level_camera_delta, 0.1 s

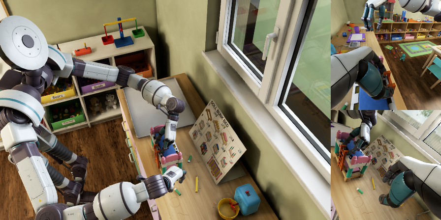R -16 1290 774, 9 99 12, 62 -15 77, 40, tips 22 28 153, 33 88 154, 9 88 154. L -98 1365 1058, -54 82 -18, -30 1 95, 33, tips 22 -21 153, 21 -93 155, 9 -56 79. Base. Camera 1564, -3 71 70, 100 5 0

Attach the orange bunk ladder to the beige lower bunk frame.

R500500500500500500501t500500500i500500500m500500500 L501506501500500501485t501481497i502517497m500500500 B500500500
